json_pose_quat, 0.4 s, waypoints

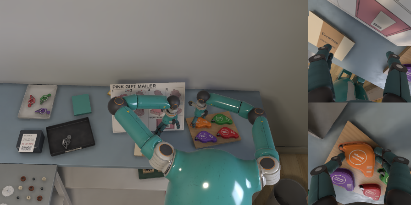R 504 55 32, 1 -2 -100, 87 -50 2, 71, tips 0 -44 145, 12 42 147, -12 46 147. L 371 228 81, -13 5 -99, 61 -79 -12, 126, tips 0 75 145, 12 -74 147, -12 -74 147. Base. Camera -659 213 1652, 61 6 -79, 14 -99 3
{"right": {"position": [0.504, 0.055, 0.032], "rotation": [0.010, 0.865, 0.501, 0.001], "gripper": 0.071, "thumb": [0.000, -0.044, 0.145], "index": [0.012, 0.042, 0.147], "middle": [-0.012, 0.046, 0.147]}, "left": {"position": [0.371, 0.228, 0.081], "rotation": [0.044, -0.944, -0.323, 0.054], "gripper": 0.126, "thumb": [0.000, 0.075, 0.145], "index": [0.012, -0.074, 0.147], "middle": [-0.012, -0.074, 0.147]}, "base": [0.000, 0.000, 0.000]}

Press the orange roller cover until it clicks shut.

{"right": {"position": [0.504, 0.055, 0.036], "gripper": 0.078, "thumb": [0.000, -0.048, 0.145], "index": [0.012, 0.046, 0.147], "middle": [-0.012, 0.047, 0.147]}, "left": {"middle": [-0.012, -0.073, 0.147]}}
